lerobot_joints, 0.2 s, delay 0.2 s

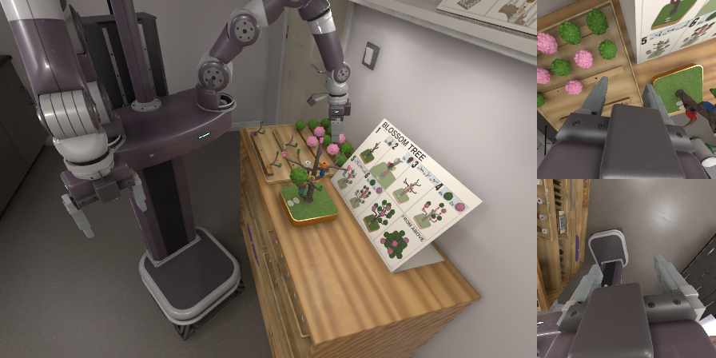R joints 15 1 18 126 0 36 -15, 324 -257 268, 0 0 -100, 0 -100 0, 94. L joints 48 35 4 109 10 22 -26, 357 500 189, 16 8 -98, 52 -86 1, 64. Torso joints 769. Base. Camera 788 -317 701, -52 56 -65, 70 71 6
{"right_j1.pos": 14.7, "right_j2.pos": 0.7, "right_j3.pos": 17.5, "right_j4.pos": 125.8, "right_j5.pos": 0.2, "right_j6.pos": 36.0, "right_j7.pos": -14.8, "right_grip.pos": 100, "left_j1.pos": 48.3, "left_j2.pos": 35.3, "left_j3.pos": 4.2, "left_j4.pos": 109.0, "left_j5.pos": 9.9, "left_j6.pos": 22.1, "left_j7.pos": -25.9, "left_grip.pos": 68, "t1.pos": 768.7, "forward.pos": 0.0, "left.pos": 0.0, "turn_left.pos": 0.0}

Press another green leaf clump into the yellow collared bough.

{"right_j1.pos": 14.6, "right_j2.pos": 0.8, "right_j3.pos": 17.5, "right_j4.pos": 125.8, "right_j5.pos": 0.0, "right_j6.pos": 36.0, "right_j7.pos": -14.6, "right_grip.pos": 100, "left_j1.pos": 53.2, "left_j2.pos": 50.4, "left_j3.pos": 6.4, "left_j4.pos": 94.7, "left_j5.pos": 17.6, "left_j6.pos": 18.8, "left_j7.pos": -43.2, "left_grip.pos": 68, "t1.pos": 768.7, "forward.pos": 0.0, "left.pos": 0.0, "turn_left.pos": 0.0}
